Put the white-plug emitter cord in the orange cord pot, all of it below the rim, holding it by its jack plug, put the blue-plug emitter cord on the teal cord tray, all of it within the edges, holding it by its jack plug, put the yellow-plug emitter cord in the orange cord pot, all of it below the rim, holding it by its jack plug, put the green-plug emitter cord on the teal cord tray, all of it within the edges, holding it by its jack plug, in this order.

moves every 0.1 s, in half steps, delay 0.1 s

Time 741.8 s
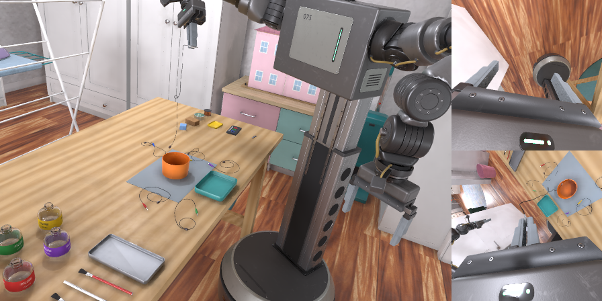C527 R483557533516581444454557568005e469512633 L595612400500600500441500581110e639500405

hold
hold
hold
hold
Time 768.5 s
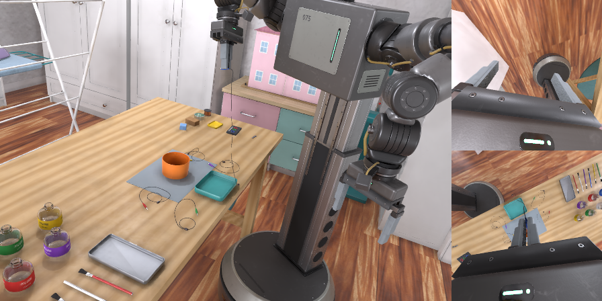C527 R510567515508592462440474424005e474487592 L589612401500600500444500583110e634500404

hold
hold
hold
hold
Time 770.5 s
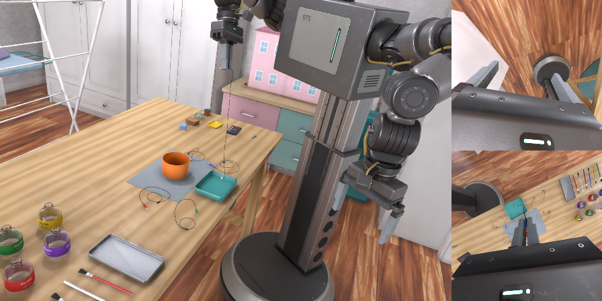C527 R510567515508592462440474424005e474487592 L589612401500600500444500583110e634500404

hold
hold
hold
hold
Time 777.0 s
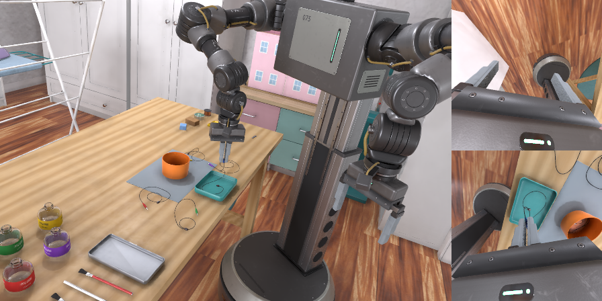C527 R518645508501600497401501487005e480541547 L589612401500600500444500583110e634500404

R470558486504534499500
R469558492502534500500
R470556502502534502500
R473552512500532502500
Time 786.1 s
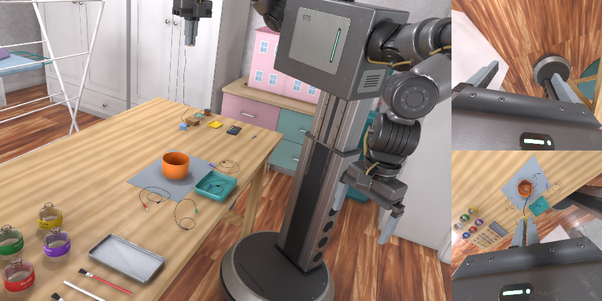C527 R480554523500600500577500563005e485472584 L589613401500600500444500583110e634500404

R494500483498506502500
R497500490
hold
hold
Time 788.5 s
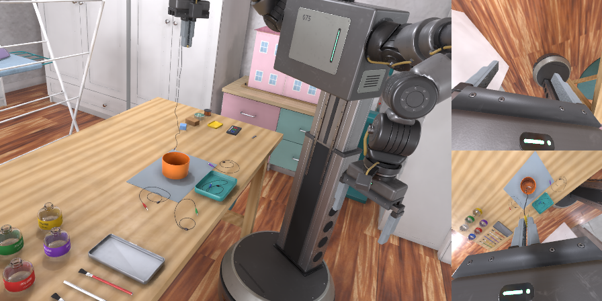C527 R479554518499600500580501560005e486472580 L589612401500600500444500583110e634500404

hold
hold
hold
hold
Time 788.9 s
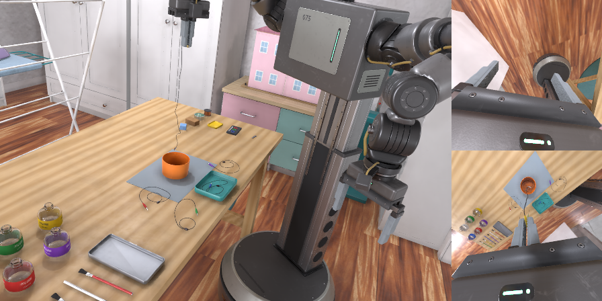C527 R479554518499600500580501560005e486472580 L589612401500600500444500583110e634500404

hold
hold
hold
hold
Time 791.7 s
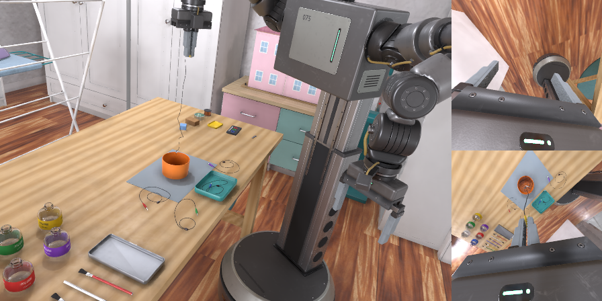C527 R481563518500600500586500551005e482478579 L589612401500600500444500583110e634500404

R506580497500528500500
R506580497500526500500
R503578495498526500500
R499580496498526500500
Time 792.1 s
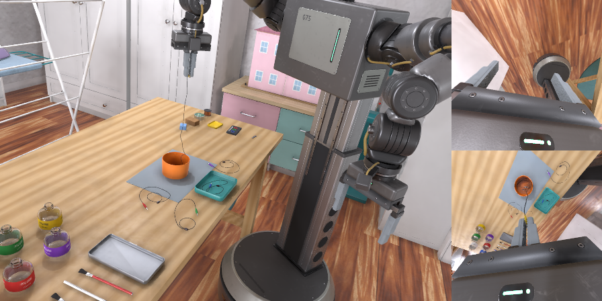C527 R482578518500600500594500534005e477487575 L589613401500600500444500583110e634500404

R495578497500528500500
R492576497500526500500
R490568497500524500500e488546486
R488558500500520500500e490538489
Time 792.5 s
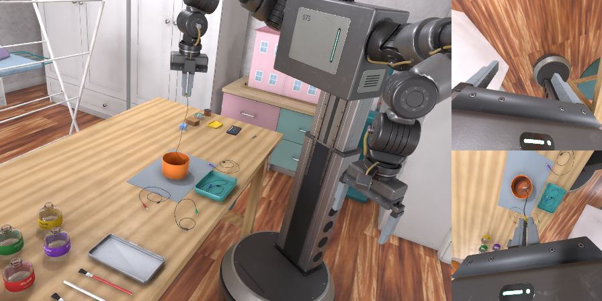C527 R482594517500600500599500516005e473499572 L589612401500600500444500583110e634500404

R488544500500516500500e493530493
R492532499498512500500
R494518499
R498506500500502500500
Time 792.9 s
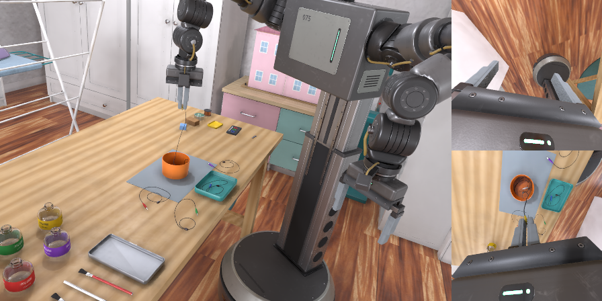C527 R479604516500600500600500505005e471505570 L589613401500600500444500583110e634500404

hold
hold
hold
hold
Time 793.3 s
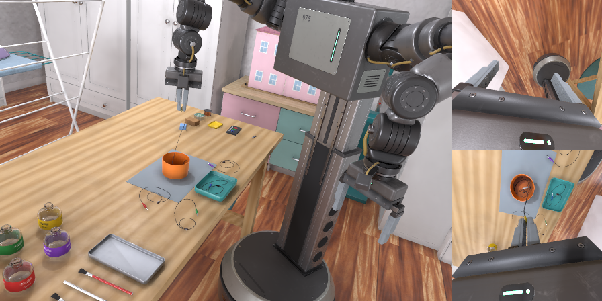C527 R479605516500600500600500504005e471506570 L589612401500600500444500583110e634500404

hold
hold
hold
hold
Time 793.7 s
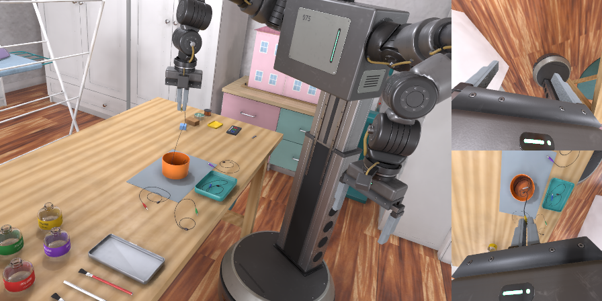C527 R479605516500600500600500504005e471506570 L589612401500600500444500583110e634500404

hold
hold
hold
hold
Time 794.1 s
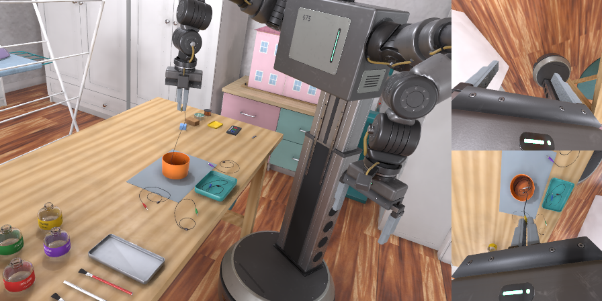C527 R479605516500600500600500504005e471506570 L589613401500600500444500583110e634500404

hold
hold
hold
hold
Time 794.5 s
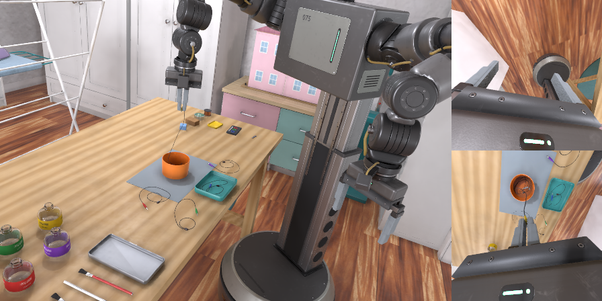C527 R479605516500600500600500504005e471506570 L589612401500600500444500583110e634500404

hold
hold
hold
hold
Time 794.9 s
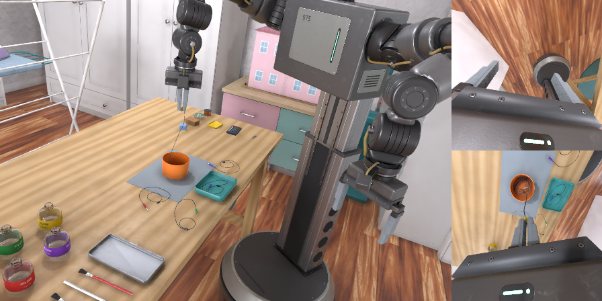C527 R479605516500600500600500504005e471506570 L589612401500600500444500583110e634500404

hold
hold
hold
R498502502
R498506502
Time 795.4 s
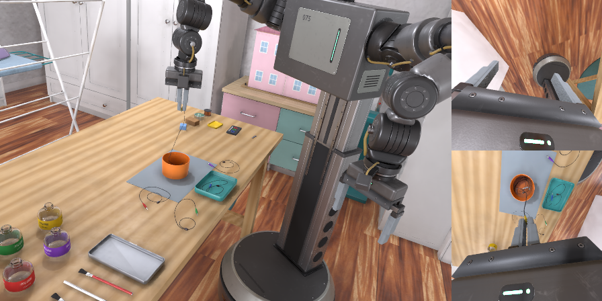C527 R479605516500600500600500504005e471506570 L589612401500600500444500583110e634500404

R497516505500502500500
R497526505500504500500
R496542501500508500500
R494554497500510500500
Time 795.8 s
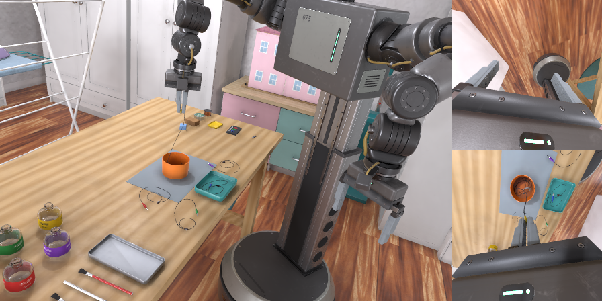C527 R479607517500600500600500503005e471508570 L589612401500600500444500583110e634500404

R493566495500510500500
R489574493498510502500e496550486
R488576498498512502500e498552486
R484578504500512500500e497556492
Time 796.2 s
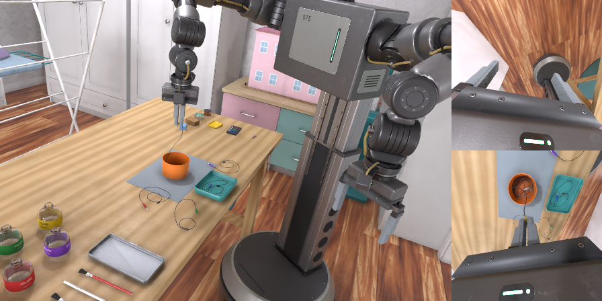C527 R477620516500600500600500496005e470517568 L589612401500600500444500583110e634500404

R483576508500512500500e494556499
R482578513500512500500e496560501
R487576524498512502500e493558509
R496578533498512500500
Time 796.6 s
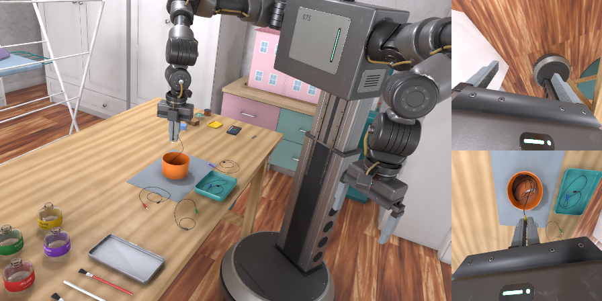C527 R474635517500600500599500487005e469529566 L589612401500600500444500583110e634500404

R502574540498512500500e491566534
R503576540500512500500e494572533
R504572530500512500500e501566520
R502564514500512500500e508552501
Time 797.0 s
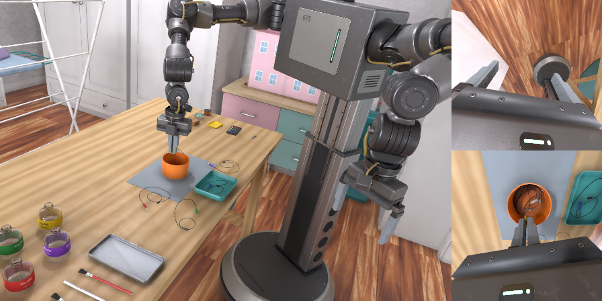C527 R474651525500600500598500479005e468542571 L589613401500600500444500583110e634500404

R501560506500510500500e510546499
R500552502500508502500e510548501
R500540500500506502500e509544507
R500532502500506500500
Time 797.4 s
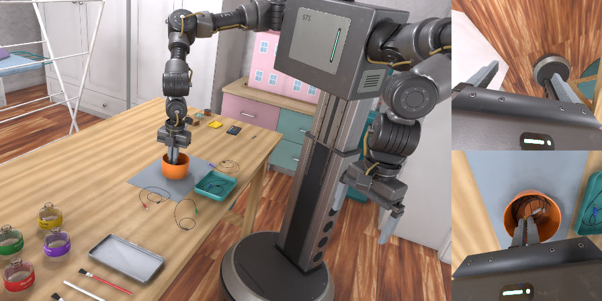C527 R474663526500600500596500472005e470552572 L589613400500600500444500583110e634500404

R500522502
R500516500498502500500
R500508498
hold
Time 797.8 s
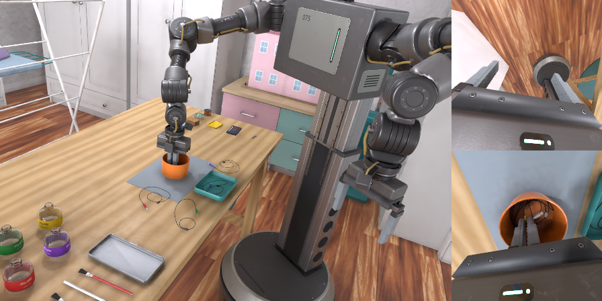C527 R474668527500600500595500470005e471557572 L589612401500600500444500583110e634500404

hold
hold
hold
hold
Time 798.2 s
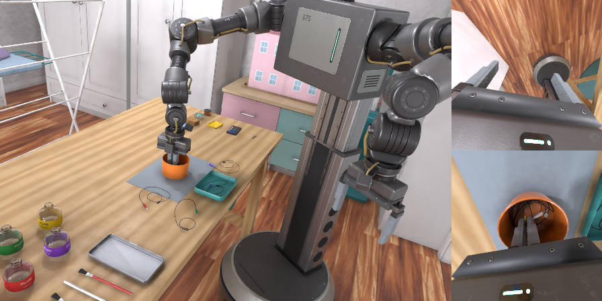C527 R474668526500600500595500470005e471558572 L589612401500600500444500583110e634500404

hold
hold
hold
hold
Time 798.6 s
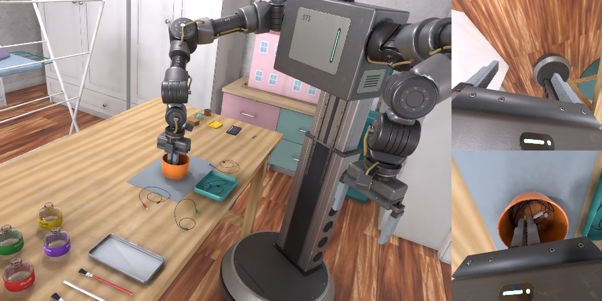C527 R474668526500600500595500470005e471558572 L589613401500600500444500583110e634500404

hold
hold
R500500500500500500517
hold
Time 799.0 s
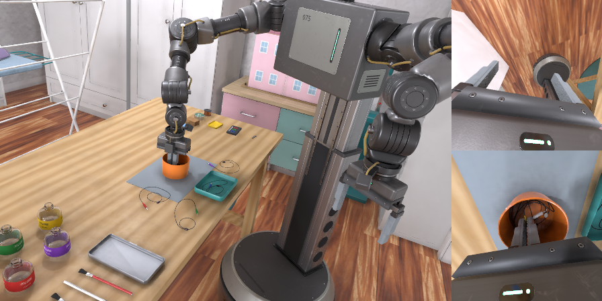C527 R474668526500600500595500469005e471558572 L589612401500600500444500583110e634500404

hold
hold
hold
hold
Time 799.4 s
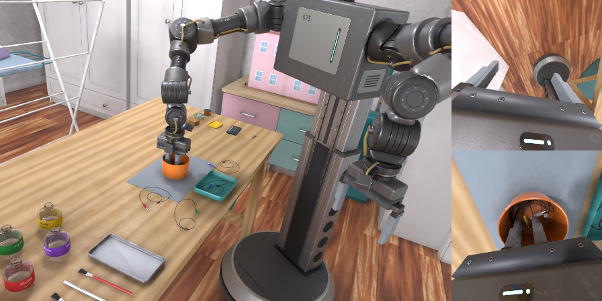C527 R474668526500600500595500469022e471558572 L589612401500600500444500583110e634500404

R500498500
R500492500
R500476500
R500446500
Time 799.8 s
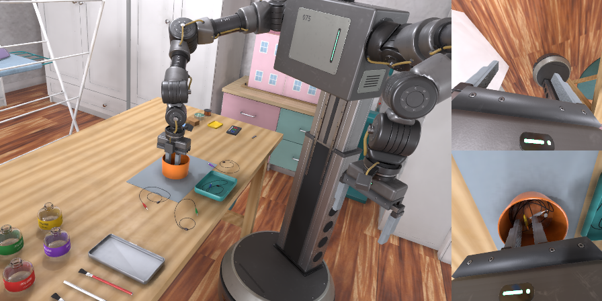C527 R474668526500600500595500470022e471557572 L589613401500600500444500583110e634500404

R500416500
R502384498
R508370487502496500500e484408502
R519372463502490500500e496406474
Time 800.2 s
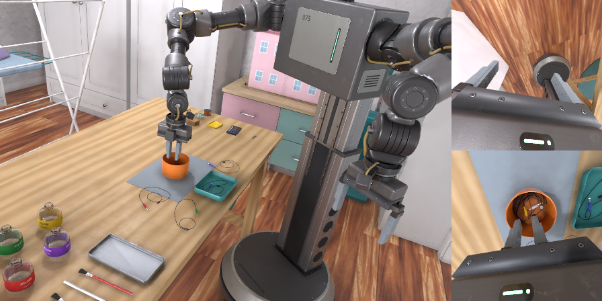C527 R474653526500600499595500469022e468548576 L589613401500600500444500583110e634500404

R533392435502482500500
R549422402502474498500
R562450378502466498500
R568476367502462500500
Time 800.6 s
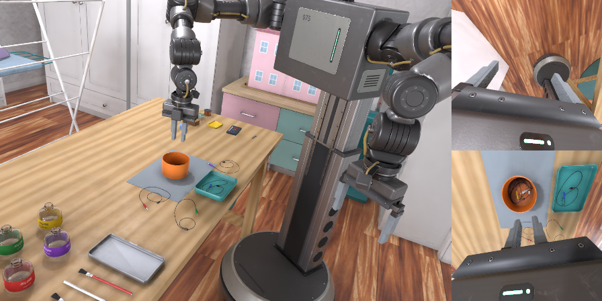C527 R479631515500600500598500480022e469532567 L589612401500600500444500583110e634500404

R568490367500462500500e577492372
R567498370500464500500
R560500381500466500500
R553502402500472500500
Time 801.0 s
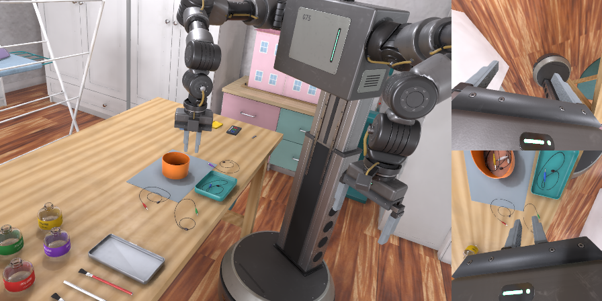C527 R491628492500600501600500502022e483531542 L589613400500600500444500583110e634500404

R538500426498480500500
R520500457498488500500
R507500481
hold
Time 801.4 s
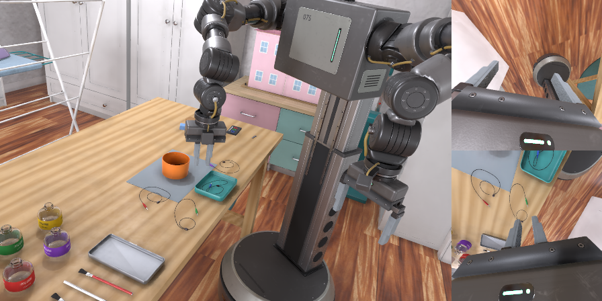C527 R501628473501600501598499521022e498533528 L589613400500600500444500583110e634500404

R500500500
hold
hold
hold
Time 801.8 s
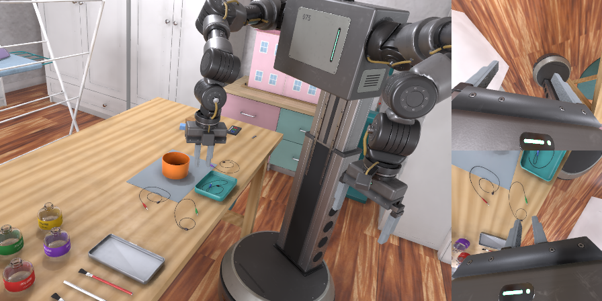C527 R501628472500600500598499521022e498533527 L589612401500600500444500583110e634500404

R498506502e500502500 L500506500e502508500
R498518502e500514500 L500518502e502520500
R500536500e500532500 L500536502e500536500
R500550498e502548500 L500550500e498546500
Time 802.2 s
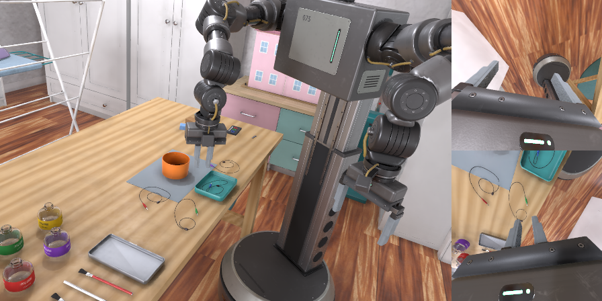C527 R501630472500600501598500521022e498534527 L589614401500600500444500583110e634502404

R500560500e502556500 L500560498e496556499
R500556500e500556500 L500556500e498554498
R500548500e500550500 L498548502e500550500
R500546500e500546500 L498544502e500546500
